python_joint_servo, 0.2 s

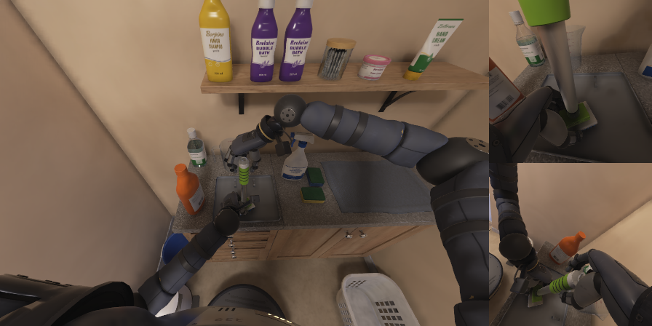R joints 88 23 -85 98 102 -59 -22, 459 63 1138, 1 1 -100, -7 100 1, 38, tips 14 20 124, 24 73 125, 7 74 125, -10 40 66, -21 40 59. L joints -1 12 -37 116 -22 -75 85, 457 68 898, 27 -37 -89, -81 -59 0, 49, tips 15 -14 124, 20 -78 125, 4 -78 126, -12 -77 122, -28 -89 109. Torso joints 815. Base. Head 8 47. Camera 129 11 1525, 67 10 -74, 14 -99 0
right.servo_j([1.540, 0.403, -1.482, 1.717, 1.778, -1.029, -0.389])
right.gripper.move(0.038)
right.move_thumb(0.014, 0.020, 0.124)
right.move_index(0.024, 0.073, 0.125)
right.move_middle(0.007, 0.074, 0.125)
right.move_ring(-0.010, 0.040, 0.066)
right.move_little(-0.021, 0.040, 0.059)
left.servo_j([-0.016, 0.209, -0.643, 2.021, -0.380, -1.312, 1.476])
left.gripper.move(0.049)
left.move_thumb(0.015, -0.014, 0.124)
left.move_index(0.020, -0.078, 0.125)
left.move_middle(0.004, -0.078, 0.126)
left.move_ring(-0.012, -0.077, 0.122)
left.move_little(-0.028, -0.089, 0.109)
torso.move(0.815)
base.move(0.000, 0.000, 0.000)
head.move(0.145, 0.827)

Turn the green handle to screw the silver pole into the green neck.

right.servo_j([1.488, 0.300, -1.404, 1.518, 1.971, -1.274, -0.904])
right.move_little(-0.021, 0.039, 0.059)
left.servo_j([-0.016, 0.209, -0.641, 2.021, -0.377, -1.310, 1.477])
left.gripper.move(0.034)
left.move_thumb(0.017, -0.050, 0.115)
left.move_index(0.019, -0.057, 0.121)
left.move_middle(0.005, -0.065, 0.122)
left.move_ring(-0.012, -0.074, 0.122)
